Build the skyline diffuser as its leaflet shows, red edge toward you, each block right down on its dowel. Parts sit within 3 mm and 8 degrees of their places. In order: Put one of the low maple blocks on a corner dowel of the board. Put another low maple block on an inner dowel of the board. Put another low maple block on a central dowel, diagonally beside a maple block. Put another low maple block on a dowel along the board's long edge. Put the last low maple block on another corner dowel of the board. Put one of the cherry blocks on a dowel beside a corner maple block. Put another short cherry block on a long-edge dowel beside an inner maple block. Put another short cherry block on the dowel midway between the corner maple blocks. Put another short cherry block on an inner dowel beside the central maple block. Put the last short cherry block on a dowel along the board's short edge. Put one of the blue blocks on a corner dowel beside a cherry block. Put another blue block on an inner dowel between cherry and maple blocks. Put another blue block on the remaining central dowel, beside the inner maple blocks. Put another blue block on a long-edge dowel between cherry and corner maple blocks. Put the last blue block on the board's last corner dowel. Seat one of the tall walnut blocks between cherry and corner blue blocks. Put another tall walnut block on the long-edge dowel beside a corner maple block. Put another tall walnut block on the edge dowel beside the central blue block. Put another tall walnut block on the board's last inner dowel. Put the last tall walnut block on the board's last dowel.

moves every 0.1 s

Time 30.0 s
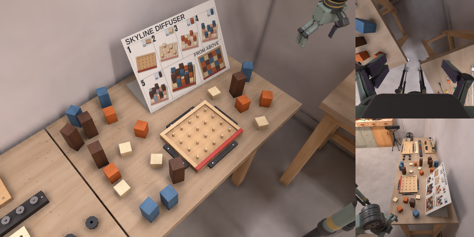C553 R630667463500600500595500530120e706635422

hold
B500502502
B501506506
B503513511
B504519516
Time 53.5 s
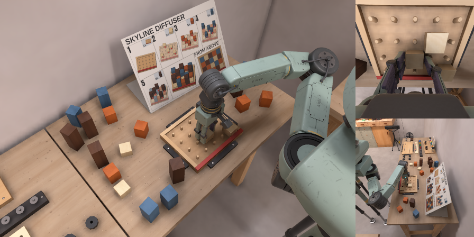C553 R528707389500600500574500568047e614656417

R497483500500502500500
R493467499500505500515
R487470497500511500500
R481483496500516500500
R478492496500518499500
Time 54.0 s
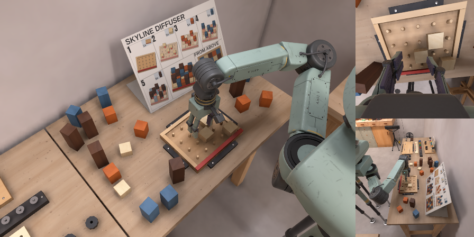C553 R521696388500600500585500553062e608648416

R477496496500518499500
R476498496500518500500
R473500496500517501500e473494502
R464501494500510501500e460504506
R453501491e449504505
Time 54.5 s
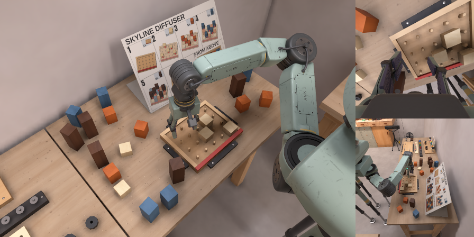C553 R505695385500600500596500529062e591643418

R448502490
R447502490
R448502490
R448502491
R447503491
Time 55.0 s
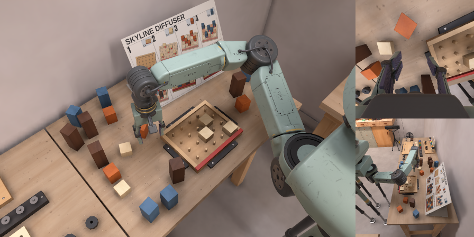C553 R477697381501600500596499529062e562643415

R448505491
R452509491
R459512493
R474513496
R490512498
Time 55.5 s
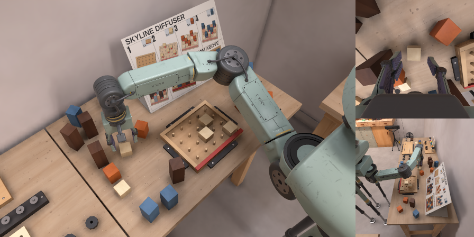C553 R457702377501600500596499529062e541646408

R498507500
hold
hold
R500500500
R500502500
R500510500500501500500
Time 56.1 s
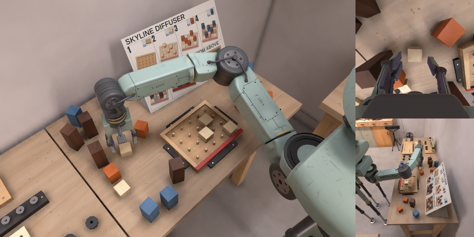C553 R456703377500600500596500529062e541647409

R500519501500502500488
R500521501
R500516500500500500468
R500508500
R500504500
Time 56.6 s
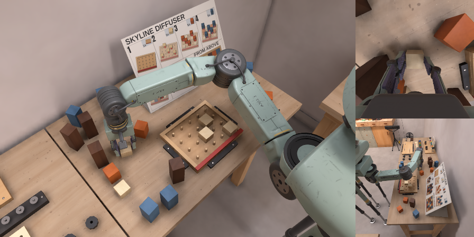C553 R456711377500600500596500528041e541651410

hold
hold
R503485501500497500500
R506469503500493500500
R510465504500488500500
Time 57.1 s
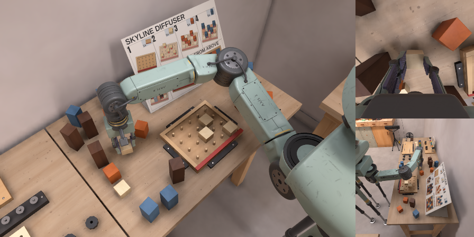C553 R457705378500600500595500533039e542648410

R513473505500484500500
R515483507500483499500
R515487507500482499500
R514491506500483500500
R516493507500484500500
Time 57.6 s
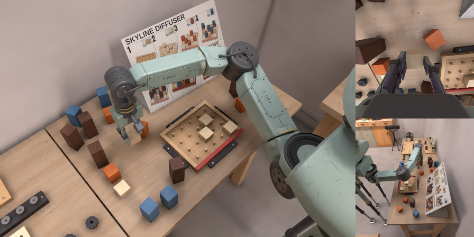C553 R465696381499600500580501560039e549646412

R528494512500490499500
R540495517500496499500
R546497519
R547501520e549500511
R547505520
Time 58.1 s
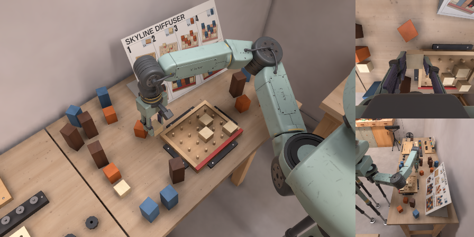C553 R485694389499600500574500568039e570646418

R546506519
R541509517
R535511515
R523512510
R511511505
